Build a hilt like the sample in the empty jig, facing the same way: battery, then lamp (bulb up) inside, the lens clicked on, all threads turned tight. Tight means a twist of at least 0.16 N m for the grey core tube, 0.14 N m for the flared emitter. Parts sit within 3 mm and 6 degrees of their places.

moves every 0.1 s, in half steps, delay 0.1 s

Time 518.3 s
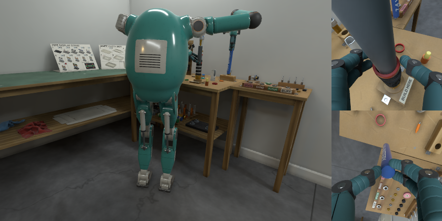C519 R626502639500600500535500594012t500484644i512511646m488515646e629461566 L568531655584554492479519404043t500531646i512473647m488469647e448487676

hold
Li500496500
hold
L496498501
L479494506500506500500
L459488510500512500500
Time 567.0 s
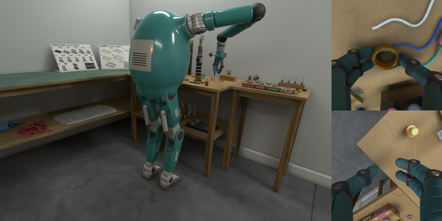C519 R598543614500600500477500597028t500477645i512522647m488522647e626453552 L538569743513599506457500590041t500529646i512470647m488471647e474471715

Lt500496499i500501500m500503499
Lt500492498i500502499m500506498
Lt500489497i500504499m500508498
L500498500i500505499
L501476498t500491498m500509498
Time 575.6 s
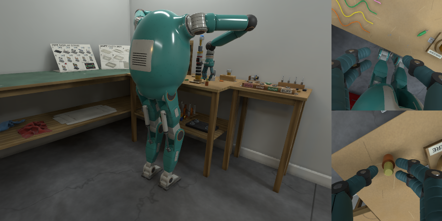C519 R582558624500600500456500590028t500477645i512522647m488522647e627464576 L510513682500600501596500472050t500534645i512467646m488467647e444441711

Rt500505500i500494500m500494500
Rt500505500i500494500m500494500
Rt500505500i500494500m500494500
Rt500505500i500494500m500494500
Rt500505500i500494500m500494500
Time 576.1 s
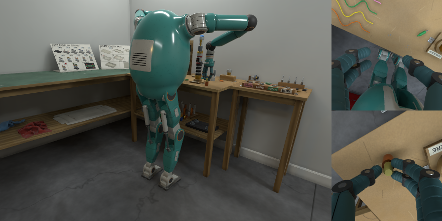C519 R582558624500600500456500590012t500484645i512514647m488514647e627464576 L510513682500600500596500472050t500534645i512467646m488467647e444441711

Rt500501500i500494499m500494499
Rt500503499i500497499m500497499
Rt500506497i500496498m500496498
Rt500510496i500494497m500494497
hold
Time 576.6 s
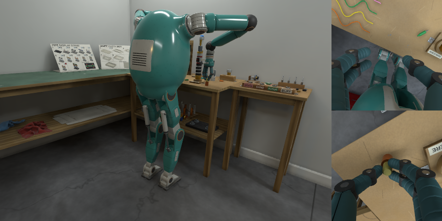C519 R582558624500600500456500590007t500486646i512510647m488510647e627464576 L510513682500600500596500472050t500534645i512467646m488467647e444441711

R500496500t500509496i500494497m500493497
R500476500
R500450500501498498500
R500422500500496500500
R499400502500494500500
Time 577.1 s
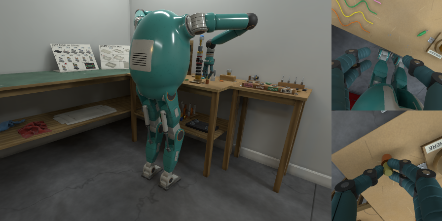C519 R582553624500600500455500589005t500488645i512509646m488510647e627461574 L510513682500600500596500472050t500534645i512467646m488467647e444441711

R498390503500492500500e492432473
R498390503500490500500e487434472
R498390506499490502500e486440474
R498388506499488502500e485448476
R497390508499488502500e483452482
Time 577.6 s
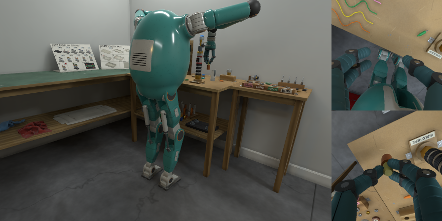C519 R582524625500600501448500586005t500488645i512509646m488510647e624444567 L510513682500600501596500472050t500534645i512467646m488467647e444441711

R496390514500488500500
R492390519500490500500
R491398525498490499500 L500502500
R487416537498490499500
R481440550500490500500
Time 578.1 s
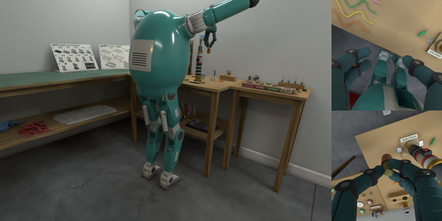C519 R580495628500600500440500580005t500488645i512509646m488510647e620433565 L510513682500600500596500472050t500534645i512467646m488467647e444442712

R473452569500490500500e477474571
R466454583500490500500e468472584
R464460586500492500500e464478586
R468470580e465486578
R478494558500498500500e477496557
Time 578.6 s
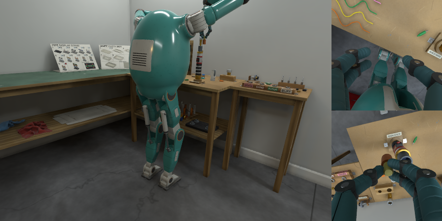C519 R573481647500600500433500574005t500488645i512509646m488510647e613426584 L510513682500600501596500472050t500534645i512467646m488467647e444441711

R489512531t500508497i500494498m500492496
R495514511
R498506503503500499500
hold
hold
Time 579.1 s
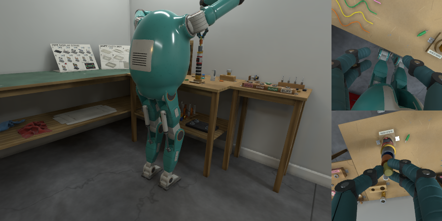C519 R569482655500600500432500573005t500488645i512509646m488510646e609426592 L510513682500600501596500472050t500534645i512467646m488467647e444442712

R501508498502500504500
R501514498503500507500
R501520498
R500524500
R500534500
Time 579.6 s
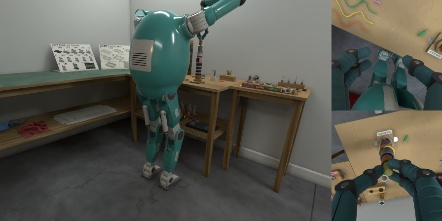C519 R569484655497600502432497573005t500488645i512509646m488510646e611428591 L510513682500600500596500472050t500534645i512467646m488467647e444442712

R500544500
R500542500
R500532500t500506498i500496499m500494498
R500516500t500502499i500499499m500498499
R500504500t500499500i500501500m500501500
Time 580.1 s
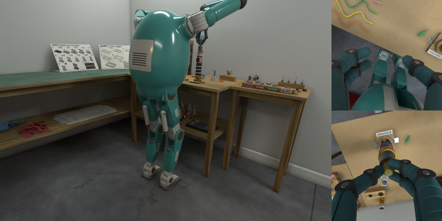C519 R569494655497600501432497573005t500488645i512509647m488510646e613432593 L510513682500600500596500472050t500534645i512467646m488467647e444442712

Rt500498500i500502500m500502500
Rt500497500i500503500m500503500
Rt500496500i500504500m500504500
Rt500495500i500508500m500507500
Rt500497500i500506500m500505500
